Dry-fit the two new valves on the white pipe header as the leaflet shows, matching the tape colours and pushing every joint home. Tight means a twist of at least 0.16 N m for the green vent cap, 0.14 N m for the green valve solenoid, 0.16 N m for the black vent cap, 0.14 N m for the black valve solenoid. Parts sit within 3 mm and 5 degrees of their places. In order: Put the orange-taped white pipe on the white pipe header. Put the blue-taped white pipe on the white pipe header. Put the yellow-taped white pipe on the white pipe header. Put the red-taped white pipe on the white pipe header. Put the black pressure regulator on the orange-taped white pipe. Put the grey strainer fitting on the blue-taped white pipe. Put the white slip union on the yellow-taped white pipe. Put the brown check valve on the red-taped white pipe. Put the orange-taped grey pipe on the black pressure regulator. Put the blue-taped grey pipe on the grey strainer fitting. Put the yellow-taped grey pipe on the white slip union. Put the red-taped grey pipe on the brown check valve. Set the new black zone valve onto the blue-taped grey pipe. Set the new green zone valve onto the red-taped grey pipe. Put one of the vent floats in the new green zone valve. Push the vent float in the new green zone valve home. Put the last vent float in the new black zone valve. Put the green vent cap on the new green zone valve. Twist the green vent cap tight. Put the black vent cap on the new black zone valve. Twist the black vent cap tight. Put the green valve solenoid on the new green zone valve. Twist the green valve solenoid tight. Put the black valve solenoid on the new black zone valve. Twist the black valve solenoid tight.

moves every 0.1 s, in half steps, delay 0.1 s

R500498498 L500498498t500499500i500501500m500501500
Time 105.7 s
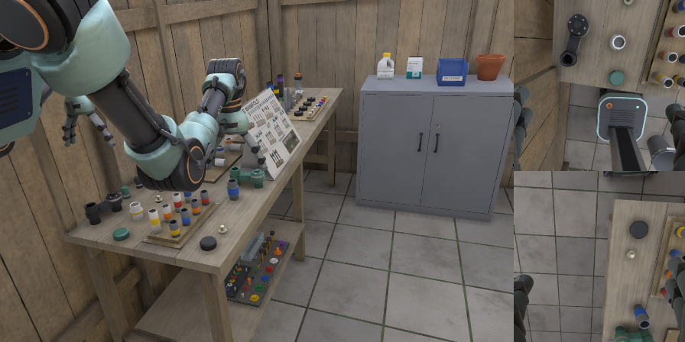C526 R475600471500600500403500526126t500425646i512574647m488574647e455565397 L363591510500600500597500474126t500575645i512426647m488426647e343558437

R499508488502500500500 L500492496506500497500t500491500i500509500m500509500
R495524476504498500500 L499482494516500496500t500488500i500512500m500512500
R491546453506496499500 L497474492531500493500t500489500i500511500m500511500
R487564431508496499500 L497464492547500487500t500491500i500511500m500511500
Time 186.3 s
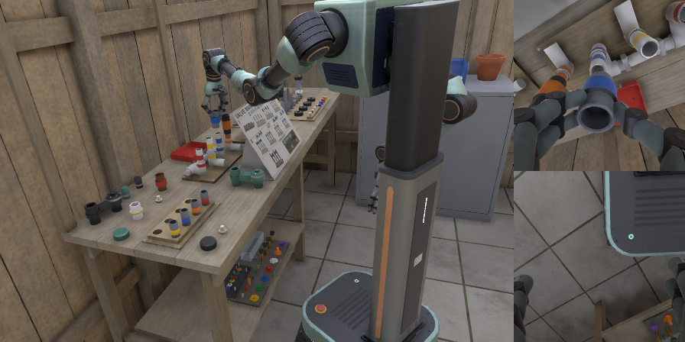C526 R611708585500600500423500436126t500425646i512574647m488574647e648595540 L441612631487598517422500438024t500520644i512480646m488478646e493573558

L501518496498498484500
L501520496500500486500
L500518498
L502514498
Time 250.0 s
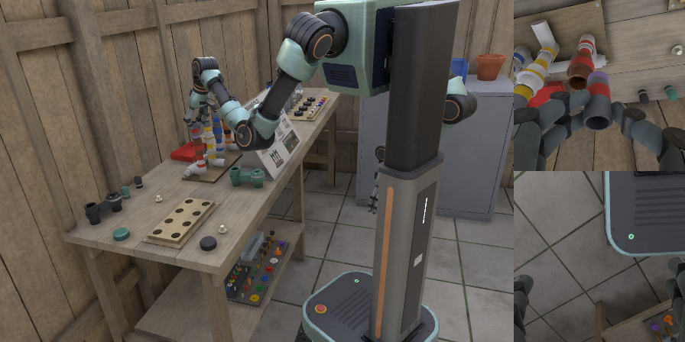C526 R611708585500600500423500436126t500425646i512574647m488574647e648595540 L428606584467592523443500418016t500517644i512484646m488484646e487597514

L493500537
L498508512
hold
hold
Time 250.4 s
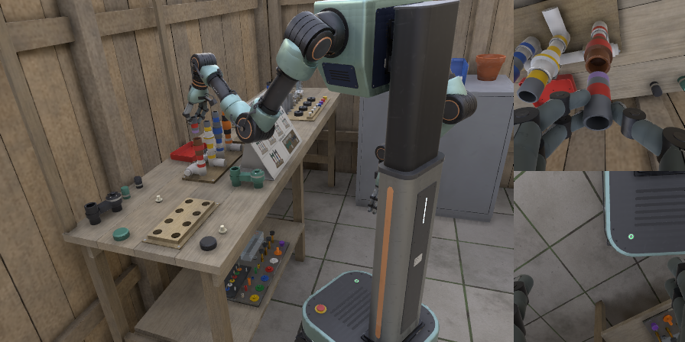C526 R611708585500600500423500436126t500425646i512574647m488574647e648595540 L426606592467592523442500419016t500517644i512484646m488484646e487594525

hold
hold
hold
hold
L501498496
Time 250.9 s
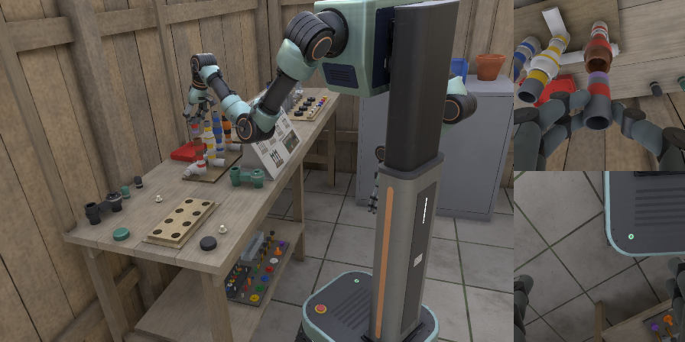C526 R611708585500600500423500436126t500425646i512574647m488574647e648595540 L426606591467592524442500419016t500517644i512484646m488484646e487594525

hold
hold
hold
L504508503496502497500
L505518507491502493500
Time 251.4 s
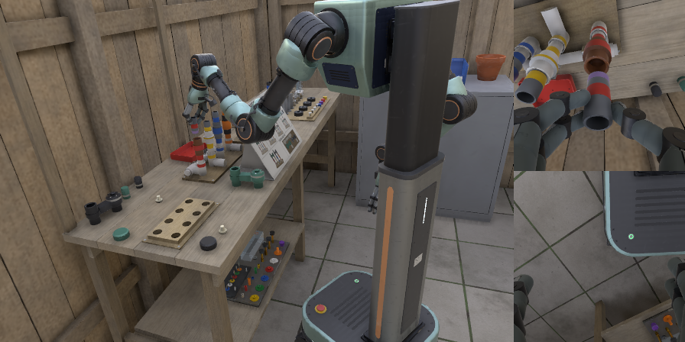C526 R611708585500600500423500436126t500425646i512574647m488574647e648595540 L426606591467591524442500419016t500517644i512484646m488484646e487594525

L503518505t500470484m500528486
L502512500
L502508498
L502510498
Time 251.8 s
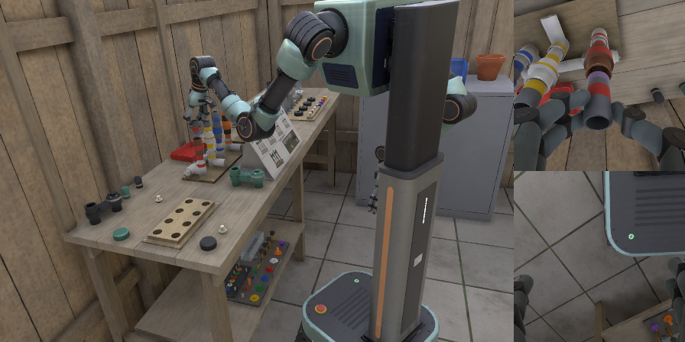C526 R611708585500600500423500436126t500425646i512574647m488574647e648595540 L426610592471593520441499419016t500517644i512484646m488485646e488594527

L502518498
L502526498
L502532498
L502536498
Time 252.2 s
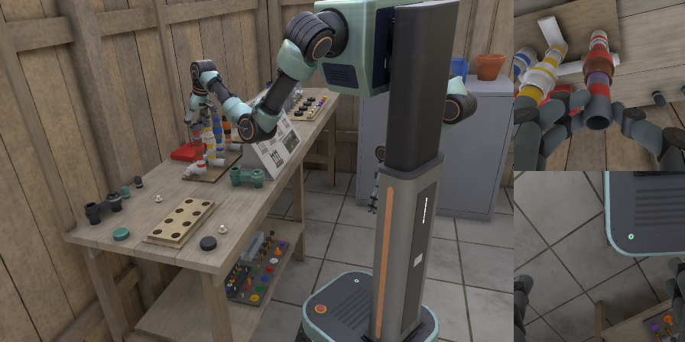C526 R611708585500600500423500436126t500425646i512574647m488574647e648595540 L426614592470593520441499419016t500517644i512484646m488485646e489595526

L502542498
L505546497
L503550496t500469483i500526488m500526487
L500544498
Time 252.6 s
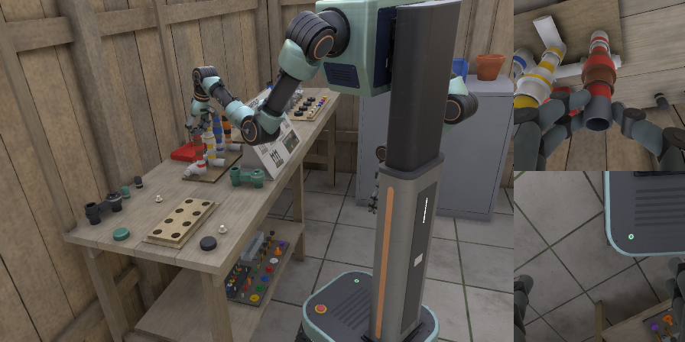C526 R611708585499600500423500436126t500425646i512574647m488574647e648595540 L427618592468592522441499419016t500517643i512484645m488485646e491596524

L500522498
L500502498
L500494498
L502490498
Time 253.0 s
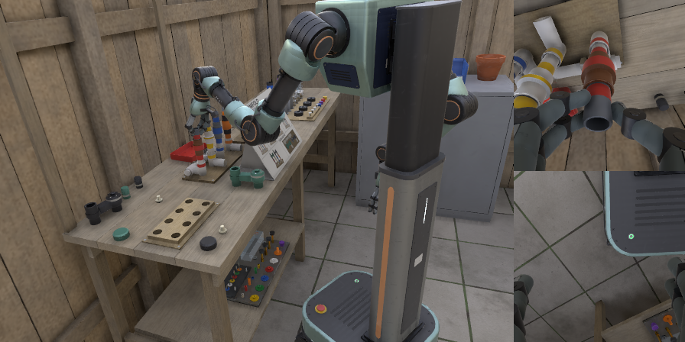C526 R611708585500600500423500436126t500425646i512574647m488574647e648595540 L426618592470593521441499419016t500517643i512484646m488485646e490596525

hold
hold
L502490498
hold
Lt500476488i500520491m500520491
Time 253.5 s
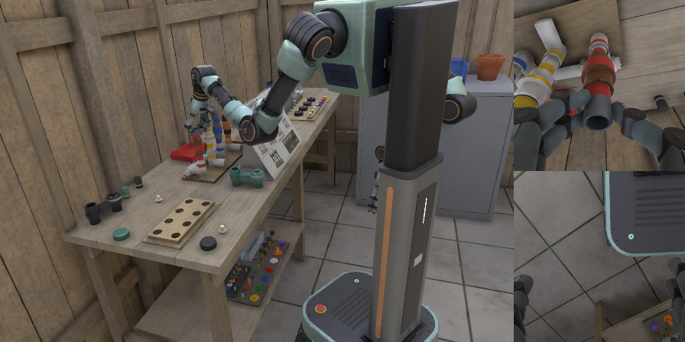C526 R611708585500600500423500436126t500425646i512574647m488574647e648595540 L426617592471594520441499419016t500517643i512484646m488485646e490596525

L502492498t500491497i500507498m500507498
L502494498t500501500i500499500m500499500
Lt500502500i500498500m500498500
L502492498t500503500i500497500m500497500
L502480498t500503499i500497499m500497499
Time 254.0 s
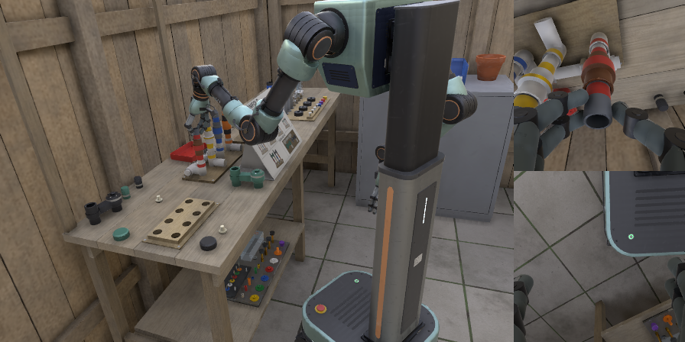C526 R611708585500600500423500436126t500425646i512574647m488574647e648595540 L426617592470593520441499419022t500520644i512481646m488482647e490596525

L501468496t500514501i500486500m500485500
L490452482500492500500i500486500m500485500
L475442460500480500500
L459456435500468500500t500505501
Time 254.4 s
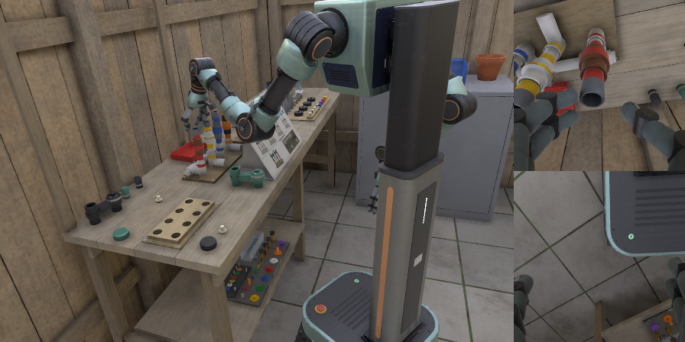C526 R611708585500600500423500436126t500425646i512574647m488574647e648595540 L425609590469593519444499417046t500532645i512469646m488469647e487594525

L447478420500460500500
L444490411500454502500
L449494408502450502500t500501500
L459494405502448502500
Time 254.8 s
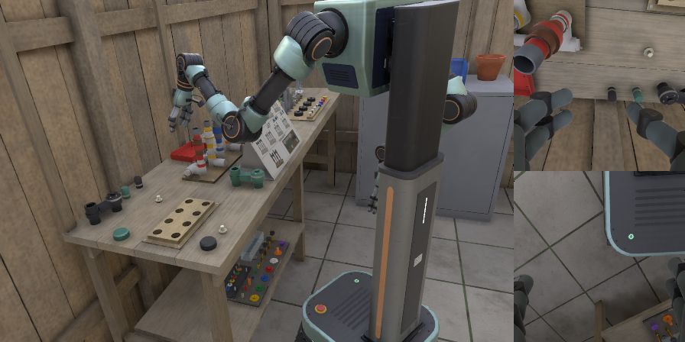C526 R611708585500600500423500436126t500425646i512574647m488574647e648595540 L413604573464593509471499404052t500535646i512466646m488466646e478590516

L468494398500444502500
L481494394500444502500
L491494396500446502500
L497494394500446502500
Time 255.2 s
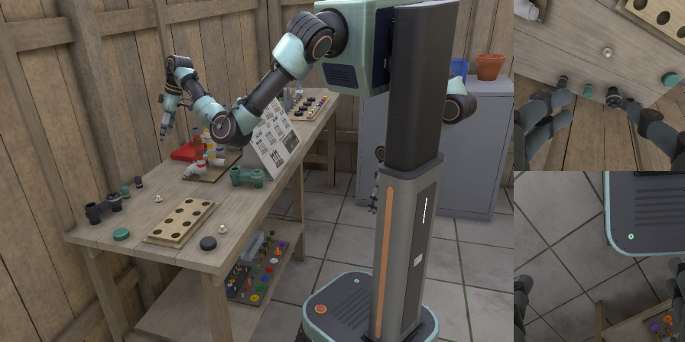C526 R611708585500600500423500436126t500425646i512574647m488574647e648595540 L406604551462592495511499401053t500536645i512466646m488466646e471587500

L505494398500450502500
L511494396498454502500
L514494401498460502500
L513494423500472500500
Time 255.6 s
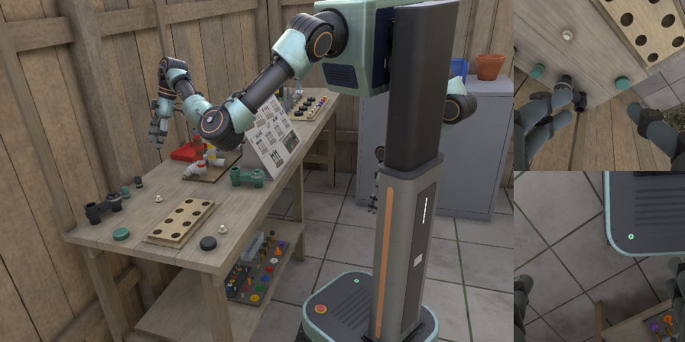C526 R611708585500600500423500436126t500425646i512574647m488574647e648595540 L406603529465592481545499411053t500536645i512466646m488466646e467579480

L509494449500484500500
L506496475500492500500
hold
hold
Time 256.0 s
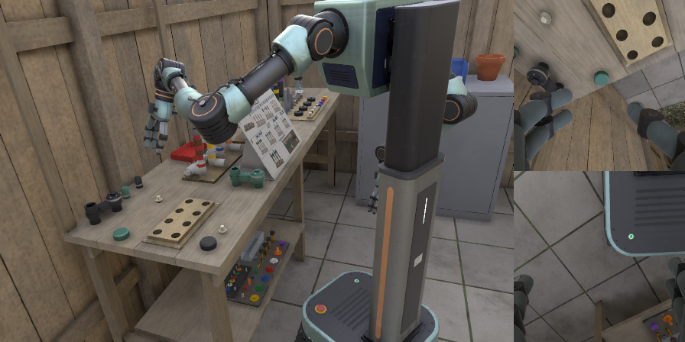C526 R611708585500600500423500436126t500425646i512574647m488574647e648595540 L407602519467592478554499416053t500536645i512466646m488466646e465567466

hold
hold
hold
B498502497
B494506489
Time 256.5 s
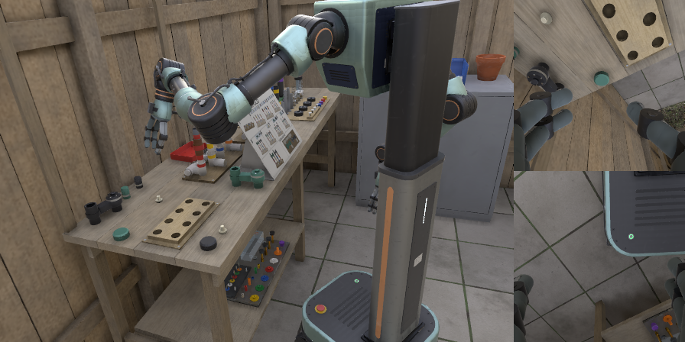C526 R611708585500600500423500436126t500425646i512574647m488574647e648595540 L407602520467592478554499416053t500536645i512466646m488466646e465567466

B487513478
B480521466
B473528455
L501498490 B467534445
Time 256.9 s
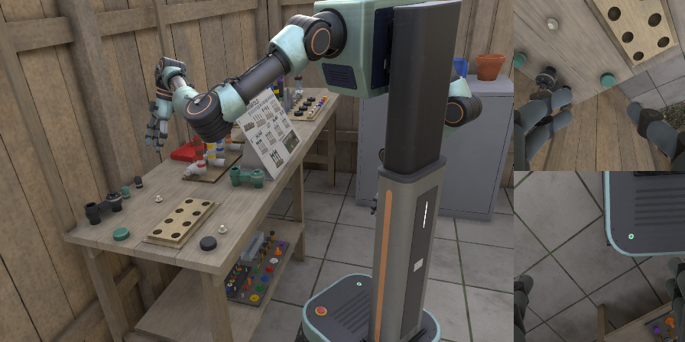C526 R614708577500600499419500441126t500425646i512574647m488574647e648595530 L407602525466592479549499413053t500536645i512466646m488466646e461566466

B462540436
B460544429
B457547423
B456549421
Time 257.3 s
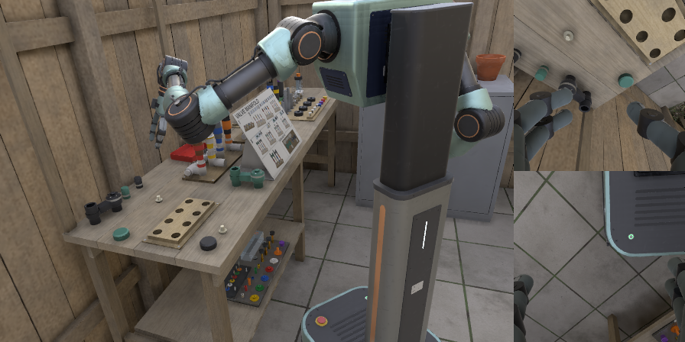C526 R619708548500600500410500457126t500425646i512574647m488574647e644595496 L406602534462592486533499406053t500536645i512466646m488466646e449566467

B456549421
B457549421
B457548423
B458546426
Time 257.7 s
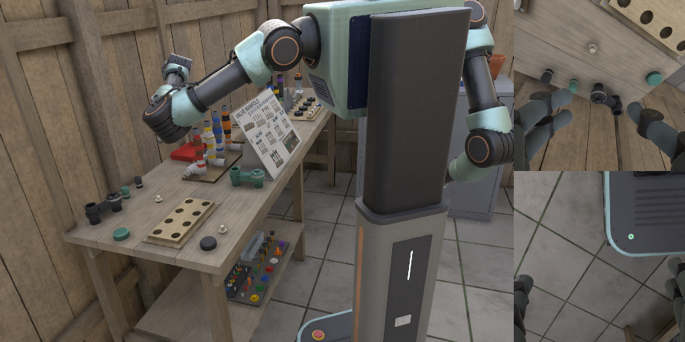C526 R618708512500600500402500479126t500425646i512574647m488574647e631595456 L407602547460592495510499401053t500536645i512466646m488466646e434567473

B462541433
B467536440
B471531449
B477524460
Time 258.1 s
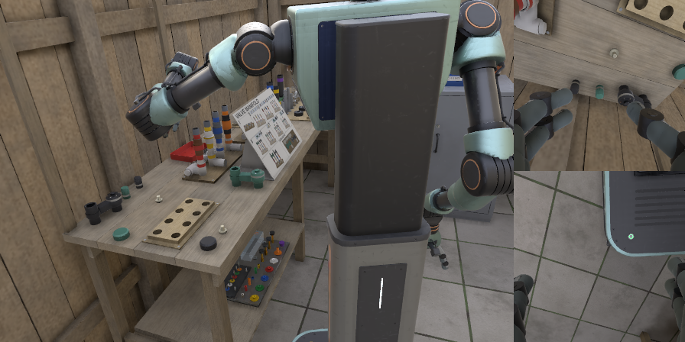C526 R611708481500600500400500499126t500425646i512574647m488574647e612595424 L411602558460592503490499401053t500536645i512466646m488466646e423567480

B483517472
B490510483
hold
hold
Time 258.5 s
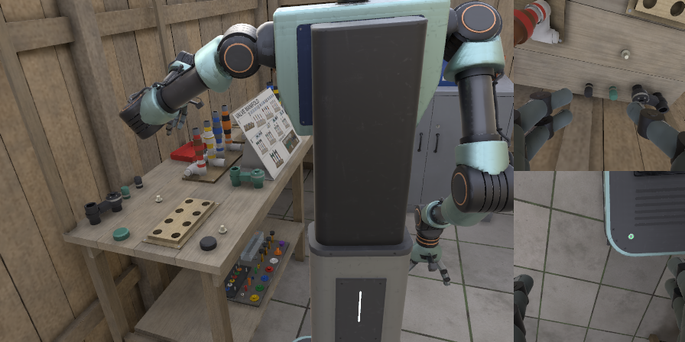C526 R605708468500600500400500508126t500425646i512574647m488574647e601595411 L413602563461592507481499402053t500536645i512466646m488466646e418567484

hold
hold
hold
hold
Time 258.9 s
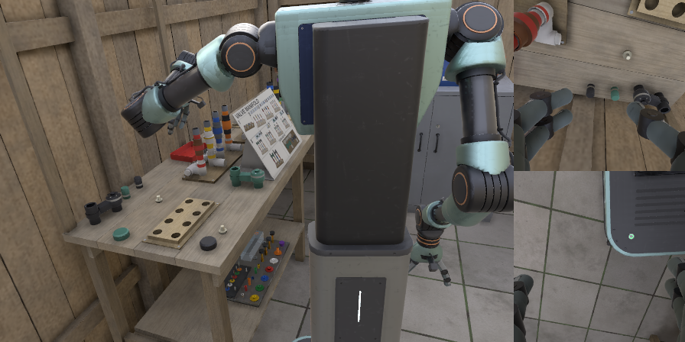C526 R606708469500600500400500508126t500425646i512574647m488574647e601595411 L414602564461592507481499402053t500536645i512466646m488466646e418567485

hold
hold
hold
R502502499 L502500499
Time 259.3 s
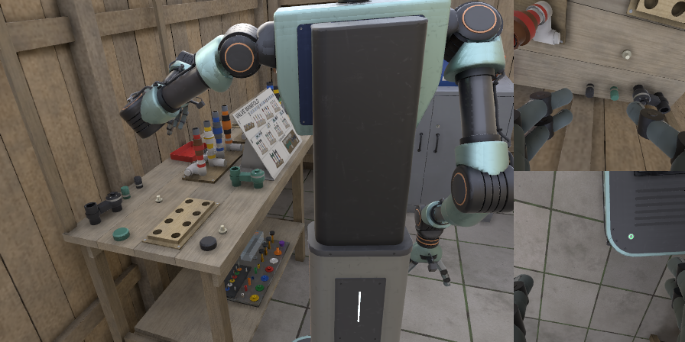C526 R605708469500600500400500508126t500425646i512574647m488574647e601595411 L414602563461592507481499402053t500536645i512466646m488466646e418566485

R502510499e500510500 L502508499e500510500
R502524499e500526500 L502522499e500526500
R502538499e500538500 L503536498e500540500
R502548499e500546503 L502546499e502546499
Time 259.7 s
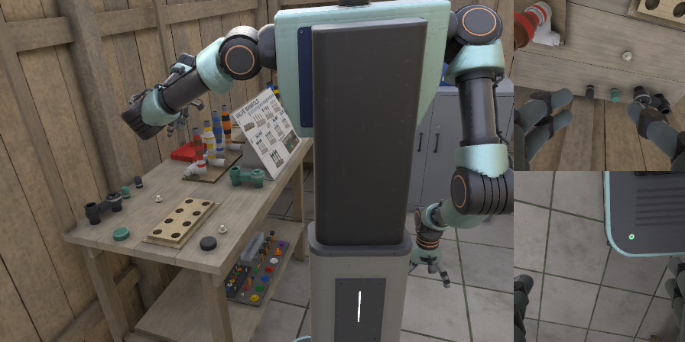C526 R605711469500600500400500508126t500425646i512574647m488574647e601598411 L414605563461592507481499402053t500536645i512466646m488466646e418569484

R500550500e501546504 L502548499e502546499
R502550499e501546504 L502548499e502546499
R502546499e500544503 L503544498e502544499
R502538499e499540498 L503536498e500540500
